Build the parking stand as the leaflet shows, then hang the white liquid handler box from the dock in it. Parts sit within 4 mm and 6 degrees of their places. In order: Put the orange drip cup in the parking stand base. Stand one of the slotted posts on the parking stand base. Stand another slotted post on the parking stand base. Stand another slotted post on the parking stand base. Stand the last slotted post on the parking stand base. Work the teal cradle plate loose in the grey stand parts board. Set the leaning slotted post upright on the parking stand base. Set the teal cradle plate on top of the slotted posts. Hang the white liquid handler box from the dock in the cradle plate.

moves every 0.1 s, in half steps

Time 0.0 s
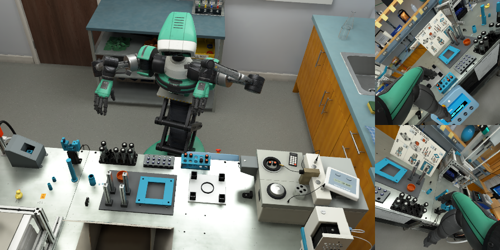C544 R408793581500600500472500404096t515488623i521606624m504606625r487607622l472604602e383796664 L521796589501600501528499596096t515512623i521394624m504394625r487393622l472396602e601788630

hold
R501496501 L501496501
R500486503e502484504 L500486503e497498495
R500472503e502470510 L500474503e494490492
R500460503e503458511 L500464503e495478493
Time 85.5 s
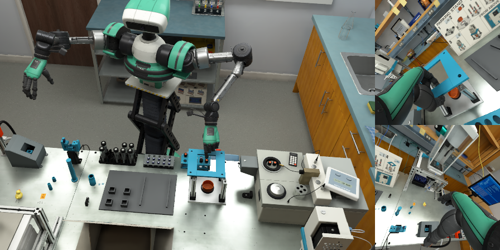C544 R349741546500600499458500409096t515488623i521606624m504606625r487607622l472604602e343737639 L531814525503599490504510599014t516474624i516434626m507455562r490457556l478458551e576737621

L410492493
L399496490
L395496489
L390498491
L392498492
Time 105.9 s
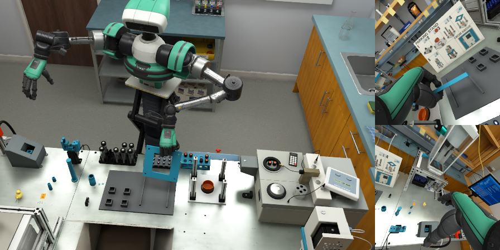C544 R348741545500600500458500409096t515488623i521606624m504606625r487607622l472604602e343738639 L484815522499599490506510599000t517461622i521452623m506455563r490457556l478458551e565760586

L597478508i498512495
L605494508500502500500
L605500508i502514494e534444589
L604500507500500500500t501486495
L602500508
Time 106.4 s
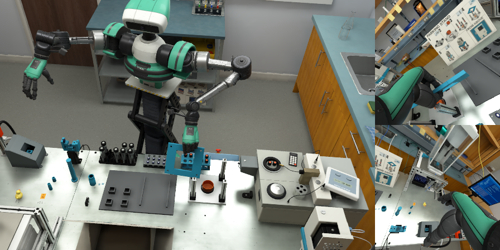C544 R349741546500600500458500409096t515488623i521606624m504606625r487607622l472604602e343738639 L511813524499599489506511599000t516462622i519452624m506455563r490457556l478458551e575744608

L600500508t501485495i501514493
L595500507i502514493
L581500505
L567502503
L548508503
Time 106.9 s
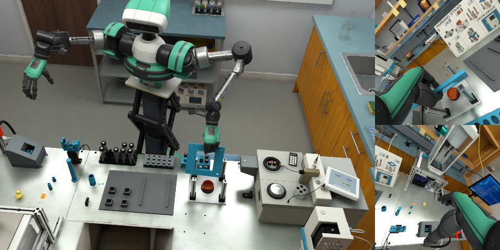C544 R349741546500600499458500409096t515488623i521606624m504606625r487607622l472604602e343738639 L534814526499599490506511599000t515462623i518452624m506455563r490457556l478458551e576734622

L531516504
L514518502
L506516500
L500510500
L500506500t501484494i503515493
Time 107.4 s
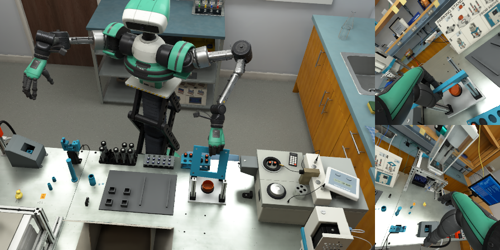C544 R349741545500600500458500409096t515488623i521606624m504606625r487607622l472604602e343738639 L538818526499599490506510599000t515462623i518452624m506455563r490457556l478458551e576734623

hold
hold
hold
L500492492
L498484482
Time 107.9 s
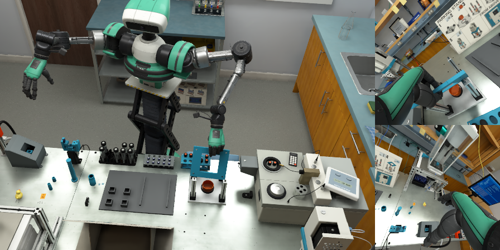C544 R349741546500600500458500409096t515488623i521606624m504606625r487607622l472604602e343738639 L538818524499599490506510599000t515462623i517452624m506455563r490457556l478458551e576734622

L497480473t500484494
L497478468
L497476465
L488476468
L469482478
